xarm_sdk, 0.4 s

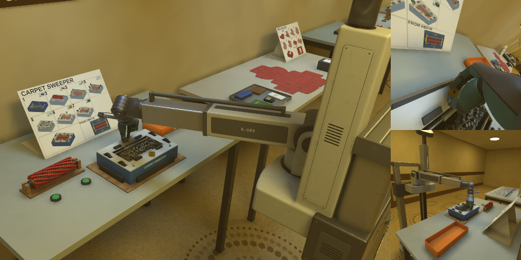R 783 141 84, -1 0 -100, 57 -82 0, 20, tips 16 29 122, 24 63 122, 6 65 122, -8 29 71, -16 30 61. Base. Camera -285 1101 912, 52 -71 -48, -78 -62 8
arm.set_servo_cartesian([783.1, 141.2, 83.9, -179.8, 0.3, 34.8])
arm.set_gripper_position(182)
arm.move_thumb(16.1, 28.9, 121.8)
arm.move_index(23.8, 63.0, 122.4)
arm.move_middle(5.9, 64.5, 122.2)
arm.move_ring(-8.3, 29.3, 70.7)
arm.move_little(-16.3, 30.3, 61.1)
base.move(0.0, 0.0, 0.0)

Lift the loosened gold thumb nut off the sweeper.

arm.set_servo_cartesian([781.9, 140.8, 84.1, -180.2, -0.3, 86.2])
arm.set_gripper_position(42)
arm.move_thumb(16.1, 49.2, 114.3)
arm.move_index(22.6, 56.0, 120.5)
arm.move_middle(5.9, 56.2, 119.3)
arm.move_ring(-8.2, 28.3, 65.2)
arm.move_little(-15.9, 30.2, 58.7)
base.move(0.0, -0.2, 0.0)
